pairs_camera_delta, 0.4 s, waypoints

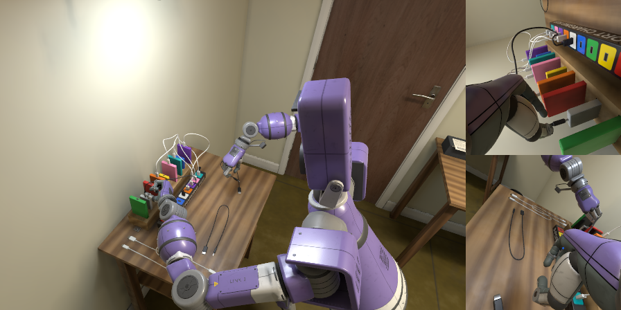R -5 89 1303, -11 76 64, -67 42 -61, 10, tips 17 30 106, 18 65 108, 6 43 74, -10 40 66. L -325 144 1136, -88 -1 47, -39 59 -71, 6, tips 15 -32 125, 16 -61 125, 6 -43 75, -10 -40 66. Base. Camera 1049, 8 -74 -66

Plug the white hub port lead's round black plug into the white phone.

R: grip=+1 thumb thumb_x=+0 thumb_y=+0 thumb_z=+0 index index_x=+0 index_y=+0 index_z=+0 middle middle_x=+0 middle_y=+0 middle_z=+0 ring ring_x=+0 ring_y=+1 ring_z=-1 | L: position x=-15 y=-2 z=+8 thumb thumb_x=+0 thumb_y=+0 thumb_z=+0 index index_x=+0 index_y=-1 index_z=+0 middle middle_x=-1 middle_y=+0 middle_z=+0 ring ring_x=+0 ring_y=+0 ring_z=+0
